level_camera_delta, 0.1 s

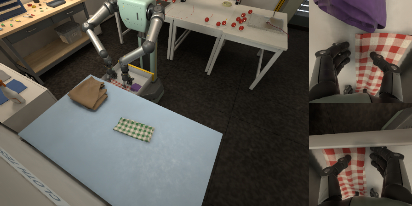R -460 1124 1177, -4 100 -7, 48 8 87, 46, tips 0 -33 145, 23 32 146, 0 31 147, -23 35 147. L -287 1125 1082, -4 100 -6, -49 -7 -87, 48, tips 0 33 145, 23 -35 146, 0 -33 147, -23 -35 147. Base. Camera 1824, 0 80 60, 100 0 0

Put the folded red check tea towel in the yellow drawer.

R502501503501500500499t500500500i500500500m500499500r500498500 L502501503501500500497t500501500i500501500m500503500r500503500 B500500500
